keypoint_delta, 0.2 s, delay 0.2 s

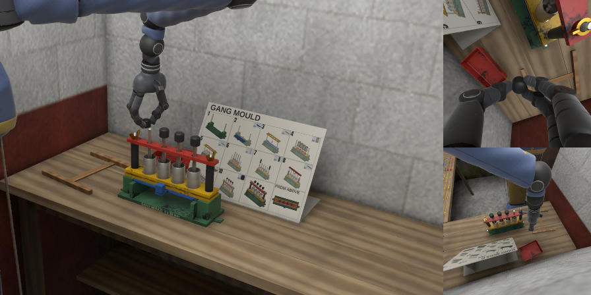R -209 652 1757, -6 99 13, -87 1 -49, 17, tips 0 -19 176, 15 22 178, -15 20 178. Base. Camera 860, 2 39 92, 100 -6 0

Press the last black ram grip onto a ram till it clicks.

R518443404466501489501500491t500525488i500478492m500480492
